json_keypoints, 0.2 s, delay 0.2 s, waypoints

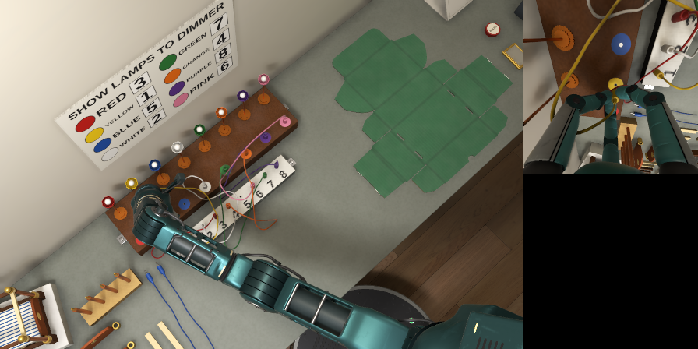R 720 -81 874, 7 1 -100, -65 76 -4, 3, tips 0 -5 151, 15 9 151, -6 3 151. Base. Camera 352 89 2211, 13 -27 -96, -91 -41 0
{"arm": {"points": [711.7, -82.1, 993.5, 727.6, -89.5, 874.2, 712.5, -71.8, 873.3], "thumb": [0.0, -5.4, 150.6], "index": [15.3, 8.8, 151.5], "middle": [-5.9, 3.4, 151.1]}, "base": [0.0, 0.0, 0.000]}

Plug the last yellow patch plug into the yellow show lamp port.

{"arm": {"points": [709.8, -83.0, 993.9, 731.9, -96.1, 875.1, 707.4, -67.1, 873.4], "thumb": [0.0, 14.7, 137.6], "index": [-11.7, -7.2, 132.5], "middle": [20.2, -11.6, 129.1]}, "base": [0.3, 0.0, 0.000]}
